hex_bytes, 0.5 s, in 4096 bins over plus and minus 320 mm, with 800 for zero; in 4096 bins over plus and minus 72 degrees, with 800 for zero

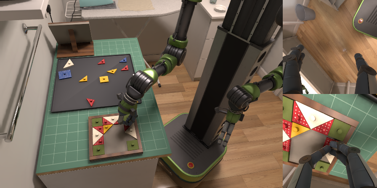R -28 818 581, 0 100 0, 79 0 61, 0, tips 0 -6 144, 12 8 146, -12 5 146. L 439 850 538, -12 90 -42, 55 41 73, 126, tips 0 75 145, 12 -74 147, -12 -74 147. Base. Camera 870, 3 73 68, 100 -5 0

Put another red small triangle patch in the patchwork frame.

80481A824800800800FF88007F67FE80080D7FF800808801800800800800800800000800800800800800800800800800800800800
